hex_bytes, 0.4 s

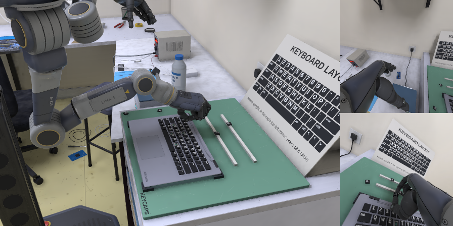R 90 554 854, 30 95 13, 95 -30 4, 4, tips 17 33 106, 18 59 108, 6 45 64, -10 41 57, -21 42 52. L -104 324 1169, 35 86 -37, -65 -6 -76, 96, tips 15 12 123, 21 -106 124, 4 -106 125, -13 -107 122, -28 -104 102. Base. Camera 607, 0 53 85, 100 0 0

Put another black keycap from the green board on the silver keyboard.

6C55FB7E1AD972C69FFFF800800800800800800800800800800800800800800800808805803800800800000800800800800800800800800800800800800800800800800800800
